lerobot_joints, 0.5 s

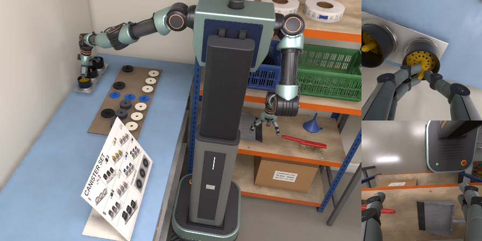R joints -42 5 106 4 -63 -89, 149 -259 788, 1 0 -100, 0 100 0, 126, tips 0 -75 146, 12 74 147, -12 74 147. L joints -2 64 37 62 -61 -28, 246 822 949, -6 23 -97, -96 -28 -1, 2, tips 0 11 145, 12 -8 147, -12 -8 147. Torso joints 897. Base. Camera -1305 20 2070, 75 10 -66, 17 -99 3
{"right_j1.pos": -42.0, "right_j2.pos": 5.0, "right_j3.pos": 105.6, "right_j4.pos": 4.4, "right_j5.pos": -63.2, "right_j6.pos": -88.6, "right_grip.pos": 100, "right_thumb_x.pos": 0.0, "right_thumb_y.pos": -74.9, "right_thumb_z.pos": 145.6, "right_index_x.pos": 11.5, "right_index_y.pos": 73.6, "right_index_z.pos": 146.7, "right_middle_x.pos": -11.5, "right_middle_y.pos": 73.6, "right_middle_z.pos": 146.7, "left_j1.pos": -1.8, "left_j2.pos": 63.6, "left_j3.pos": 37.4, "left_j4.pos": 61.7, "left_j5.pos": -60.6, "left_j6.pos": -28.3, "left_grip.pos": 2, "left_thumb_x.pos": 0.0, "left_thumb_y.pos": 11.0, "left_thumb_z.pos": 145.4, "left_index_x.pos": 11.5, "left_index_y.pos": -8.4, "left_index_z.pos": 146.7, "left_middle_x.pos": -11.5, "left_middle_y.pos": -8.2, "left_middle_z.pos": 146.9, "t1.pos": 896.7, "forward.pos": 0.0, "left.pos": 0.0, "turn_left.pos": 0.0}

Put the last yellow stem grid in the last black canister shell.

{"right_j1.pos": -42.0, "right_j2.pos": 5.0, "right_j3.pos": 105.6, "right_j4.pos": 4.4, "right_j5.pos": -63.2, "right_j6.pos": -88.6, "right_grip.pos": 100, "right_thumb_x.pos": 0.0, "right_thumb_y.pos": -74.9, "right_thumb_z.pos": 145.6, "right_index_x.pos": 11.5, "right_index_y.pos": 73.6, "right_index_z.pos": 146.8, "right_middle_x.pos": -11.5, "right_middle_y.pos": 73.6, "right_middle_z.pos": 146.8, "left_j1.pos": 6.6, "left_j2.pos": 59.3, "left_j3.pos": 28.6, "left_j4.pos": 55.4, "left_j5.pos": -58.3, "left_j6.pos": -33.1, "left_grip.pos": 3, "left_thumb_x.pos": 0.0, "left_thumb_y.pos": 12.5, "left_thumb_z.pos": 145.4, "left_index_x.pos": 11.5, "left_index_y.pos": -10.1, "left_index_z.pos": 146.9, "left_middle_x.pos": -11.5, "left_middle_y.pos": -9.7, "left_middle_z.pos": 146.9, "t1.pos": 896.7, "forward.pos": -0.1, "left.pos": -0.1, "turn_left.pos": 0.0}
